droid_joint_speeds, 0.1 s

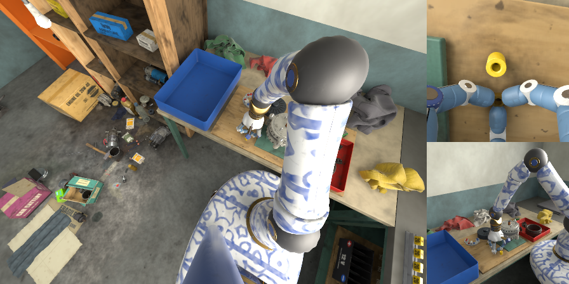R joints -39 33 -8 121 10 28 -45, 391 204 13, -1 0 -100, 38 93 0, 10, tips 0 -13 132, 12 7 133, -12 7 132. Torso joints 510. Base. Camera -8 179 711, 35 19 -91, 48 -88 0

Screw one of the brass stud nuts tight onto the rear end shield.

[0.00, 0.00, 0.00, 0.00, 0.00, 0.00, 0.00, 0.95, 0.000, -0.009, -0.003, 0.000, 0.000, 0.000, 0.000, 0.000, 0.000, 0.000, 0.000, 0.000, 0.00]
